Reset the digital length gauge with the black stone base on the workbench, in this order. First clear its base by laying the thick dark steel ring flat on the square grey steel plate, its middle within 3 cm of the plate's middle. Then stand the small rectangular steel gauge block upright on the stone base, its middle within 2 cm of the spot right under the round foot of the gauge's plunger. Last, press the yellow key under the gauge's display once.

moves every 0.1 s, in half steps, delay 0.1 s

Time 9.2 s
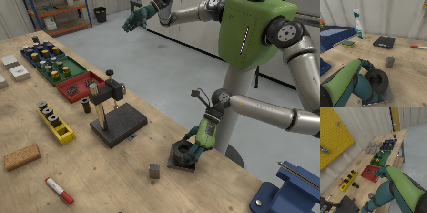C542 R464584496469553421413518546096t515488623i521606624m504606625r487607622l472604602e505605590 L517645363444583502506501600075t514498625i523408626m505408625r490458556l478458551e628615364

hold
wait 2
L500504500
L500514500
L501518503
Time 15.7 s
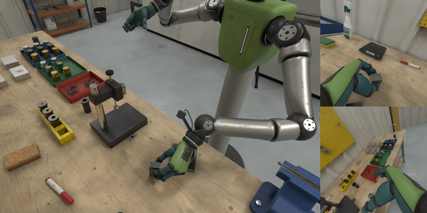C542 R464584496469553421413518546096t515488623i521606624m504606625r487607622l472604602e505605590 L491646346424564506509501600017t515469624i524437625m507437625r490460561l479460555e615623370

L479444541e472492499
L461466570e451512515
L449486587500498500500t503482494r500499498l500499498e437524526
L448498596e432528535
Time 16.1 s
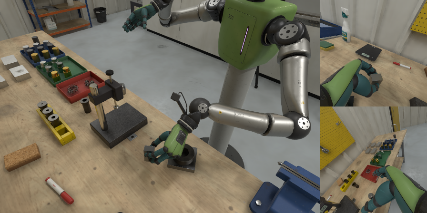C542 R464584496469553421413518546096t515488623i521606624m504606625r487607622l472604602e505605590 L485636357424564506509501600017t514469624i524438625m507437625r491460558l479460553e609622369

L447502597e430526540
L446502597500498500500t504482494r499499499l500499499e428522544
L447502593e429518547
L449502594e432516550
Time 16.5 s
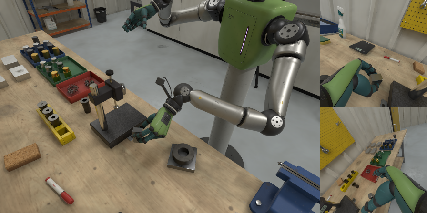C542 R464584496469553421413518546096t515488623i521606624m504606625r487607622l472604602e505605590 L473637378424564505507501600017t515469624i524438625m507437625r490459556l478459551e594627378

L455500585r500498499e437512548
L460500572500498500500e448506544
L470502559e458502535
L479500541
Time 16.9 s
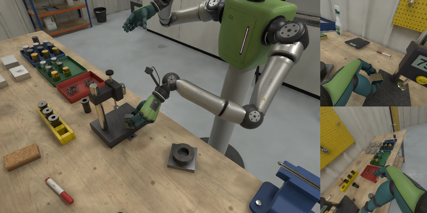C542 R464584496469553421413518546096t515488623i521606624m504606625r487607622l472604602e505605590 L464638395424564504506501600017t515469624i524438625m507437625r490457556l478458551e581630389

L489498521
hold
hold
hold
L486500507
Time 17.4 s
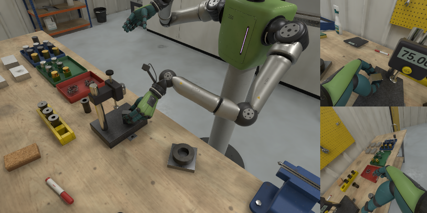C542 R464584496469553421413518546096t515488623i521606624m504606625r487607622l472604602e505605590 L462637399424564504506501600017t515469624i524438625m507437625r490457556l478458551e577630392

L472502515
L461502521
L461500521
L466502521
